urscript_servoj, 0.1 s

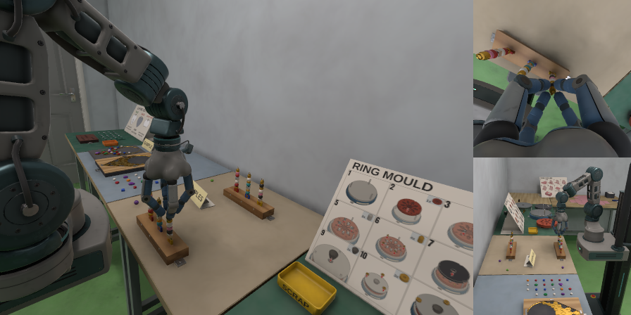R joints 98 -116 -1 130 0 50 123, 299 -76 129, 0 0 -100, -25 -97 0, 17, tips 0 -18 157, 18 0 157, 0 18 157, -18 0 158. Torso joints 572. Base. Camera 80 -560 442, 64 71 -31, 76 -65 7
servoj([1.7088, -2.0306, -0.0117, 2.2754, -0.0065, 0.8785, 2.1543])
rq_move(228)
set_thumb([0.000, -0.018, 0.157])
set_index([0.018, 0.000, 0.157])
set_middle([0.000, 0.018, 0.157])
set_ring([-0.018, 0.000, 0.158])
set_torso([0.572])
set_base([0.000, 0.000, 0.0000])

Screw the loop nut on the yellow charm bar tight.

servoj([1.6258, -1.9695, -0.0547, 2.3236, -0.0057, 0.8752, 1.6523])
set_index([0.019, 0.000, 0.157])
set_ring([-0.019, 0.000, 0.158])
set_base([0.000, 0.000, -0.0001])
